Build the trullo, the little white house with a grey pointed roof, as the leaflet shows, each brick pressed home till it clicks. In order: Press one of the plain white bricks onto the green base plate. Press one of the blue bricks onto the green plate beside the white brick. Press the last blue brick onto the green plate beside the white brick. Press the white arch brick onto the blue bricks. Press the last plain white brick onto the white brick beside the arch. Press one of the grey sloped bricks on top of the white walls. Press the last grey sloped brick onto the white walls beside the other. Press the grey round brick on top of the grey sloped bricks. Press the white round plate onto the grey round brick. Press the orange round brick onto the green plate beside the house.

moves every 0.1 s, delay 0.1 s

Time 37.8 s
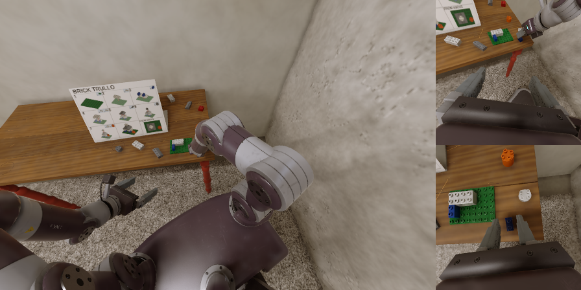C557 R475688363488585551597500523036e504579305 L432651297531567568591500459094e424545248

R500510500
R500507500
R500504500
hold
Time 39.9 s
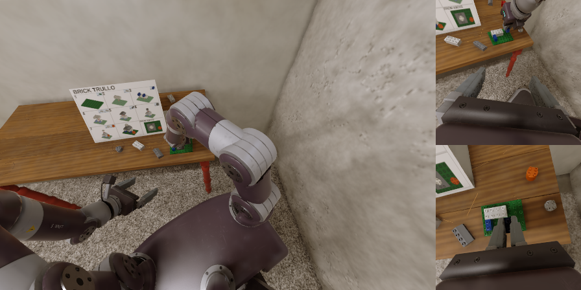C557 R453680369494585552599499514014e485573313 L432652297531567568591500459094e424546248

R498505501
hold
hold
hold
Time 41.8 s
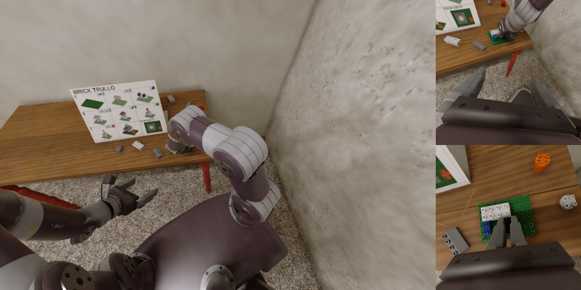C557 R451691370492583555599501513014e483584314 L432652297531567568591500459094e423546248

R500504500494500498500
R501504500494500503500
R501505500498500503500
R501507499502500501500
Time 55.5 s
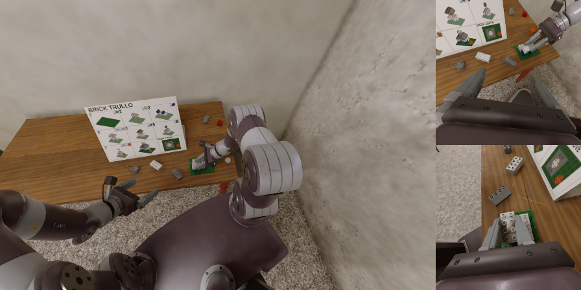C557 R474687337429570490487502599030e520583317 L432654297531567568591500459094e423548249

R501502500496500499500e499500510 Le500500499
R501502500499500502500e501503506
R501502499503500504500e503505502
R500502499505501501500
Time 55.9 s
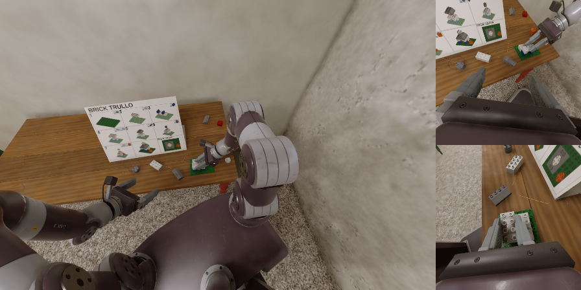C557 R474687337428568488487504599030e520583320 L432654297531567568591500459094e423548249

R499503499505500497500e496495498 Le500500499
R499504499502500494500
R499505499498500494500
R500506500497500498500e497502508 Le500500499
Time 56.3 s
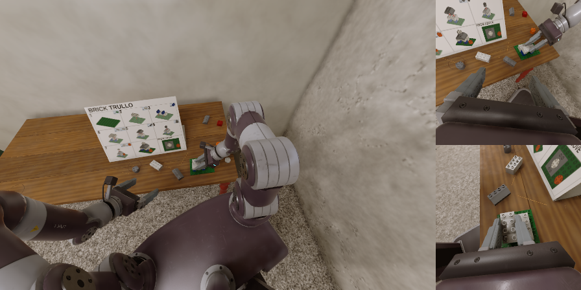C557 R474688337430570492487499599030e519582320 L432654297531567568591500459094e423548249

R501508500499500501500e500508508
R501510499500500501500e500509504
R500511499e498507503
R500512499
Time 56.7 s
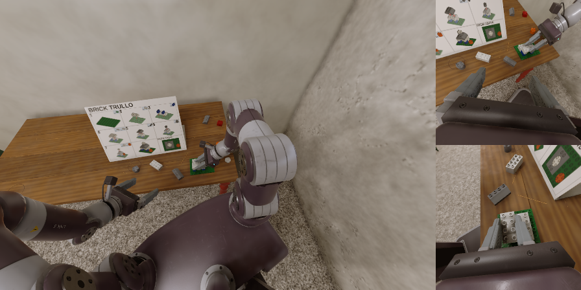C557 R474688337429570490487501599030e519582322 L432654297531567568591500459094e423548249

hold
R500509499
R500507499
R500504499
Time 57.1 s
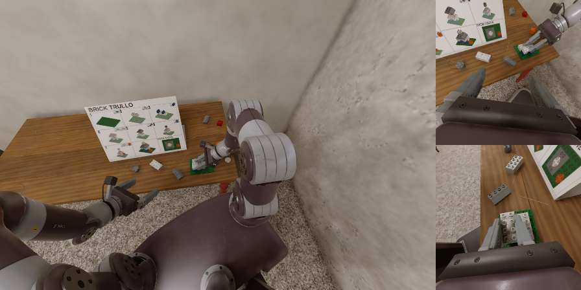C557 R474688337428569490487501599030e519583323 L432654297531567568591500459094e423548249

R500502499
R500501499499500499500
hold
hold
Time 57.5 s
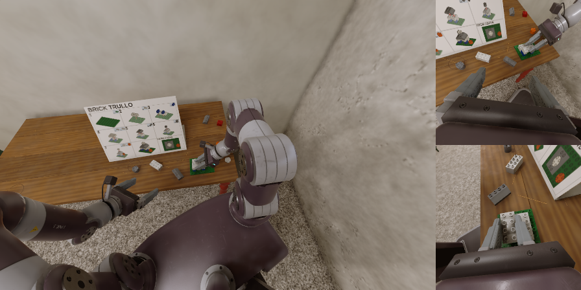C557 R474688337429569490487501599030e519582322 L432653297531567568591500459094e423547248

R500501500500500499510
hold
hold
hold
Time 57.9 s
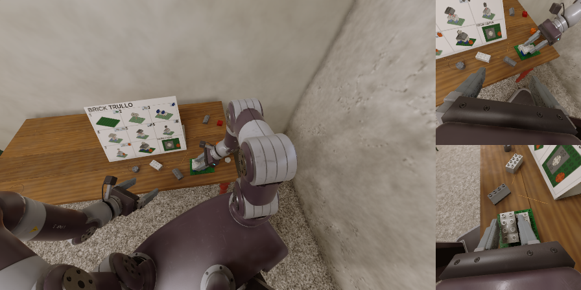C557 R474688337429570490487501599040e519582322 L432653297531567568591500459094e423547248

R501500499
R502494499
R504486500
R506476501
R505469500
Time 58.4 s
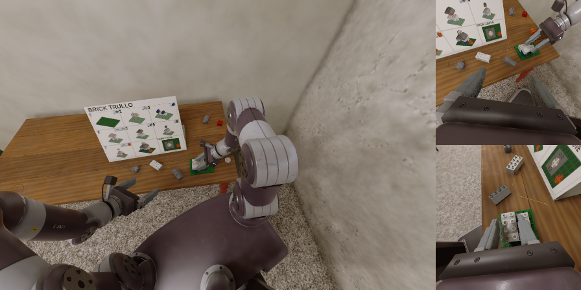C557 R475685337429570490487501599040e520579321 L432653297531567568591500459094e423548248

R501465500
R496466500501500500500
R494473500
R495481500
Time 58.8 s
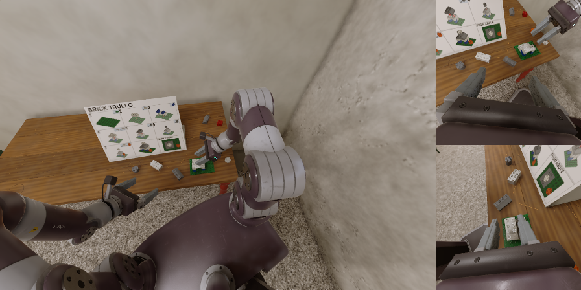C557 R475671337429570491488500599040e521567314 L432653297531567568591500459094e423548248

R497490500e499492501 Le500500499
hold
hold
hold
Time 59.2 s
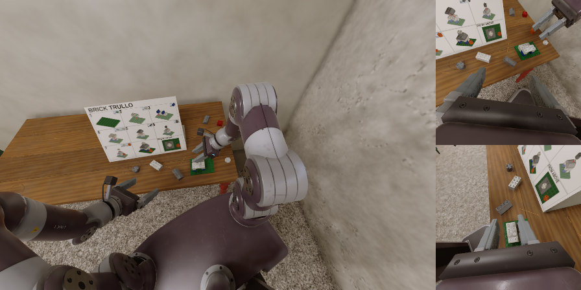C557 R474666337429570491487500599040e520563313 L432654297531567568591500459094e424548248

B499499500
B496491500
B490478500
B485464500
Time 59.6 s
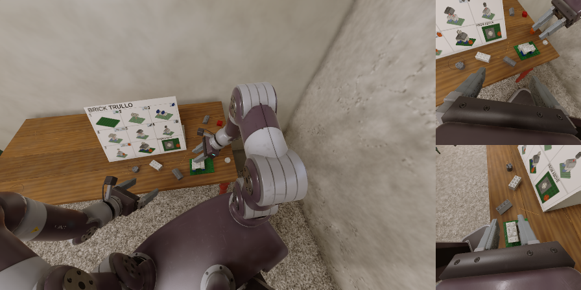C557 R475666337430570491487500599040e522564313 L433654297531567568591500459094e425548248

R504500501500500501500 B481455499
B480454499
B483460500
B489473500
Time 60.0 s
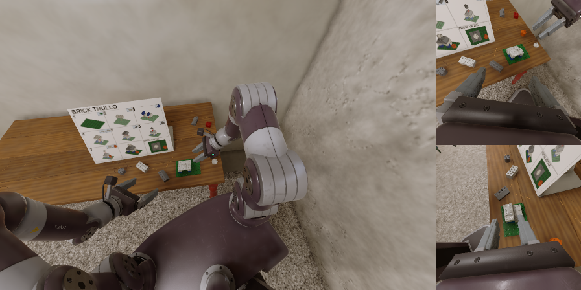C557 R474666337429570491487500599040e520564313 L432654297531567568591500459094e423548248

B495488500
R497501499
hold
hold
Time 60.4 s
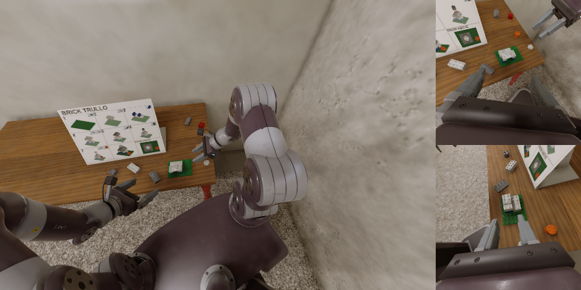C557 R474666337429570491487500599040e520564313 L432654297531567568591500459094e423548248

hold
hold
hold
hold
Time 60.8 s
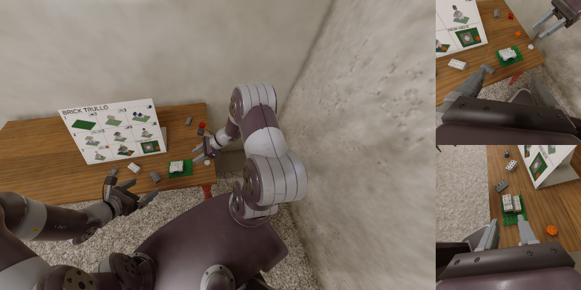C557 R474666337429570491487500599040e520564313 L432654297531567568591500459094e423548248

R509499501 L493503506499501501490
R518498501e510495506 L484506514497501501500e495502505
R522500502e512497508 L474511522496502502500e486508517
R521503502 L467515528494502503500
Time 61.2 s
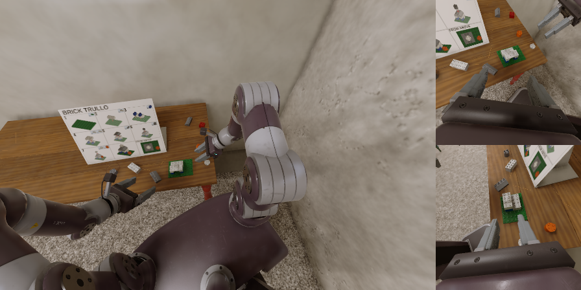C557 R478666338429570491487500599040e523563314 L429655300531568566591500458084e422549250

R512503501 L463518532493502503500
R504501500 L462520533494503504500
L461523532494503504500
L462526532494502504500
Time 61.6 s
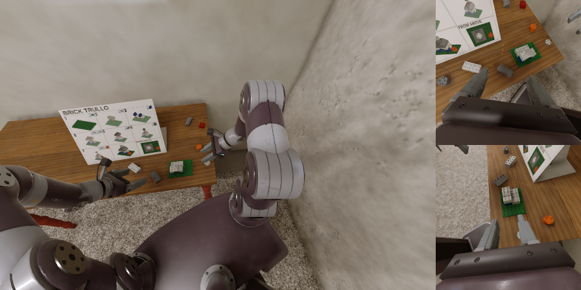C557 R483667338429570491487500599040e526564315 L414663313531575558589499454084e413556261

L464529531494502504500
L466531530495502504500
L469531528496502504500
L474531527496501504500
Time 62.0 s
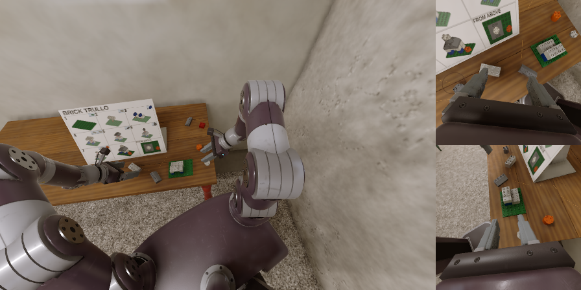C557 R483667338429570491487500599040e526563315 L398675326530582550587499450084e403568273

L485526522
L496519517499500502500
L500509509
hold
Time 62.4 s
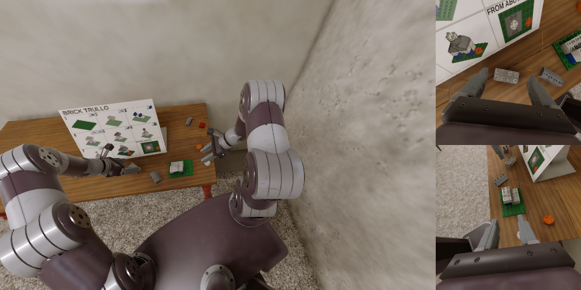C557 R484667338429570491487500599040e526563315 L391686336528585545586499449084e400580281

hold
hold
hold
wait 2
L503509502500501500500
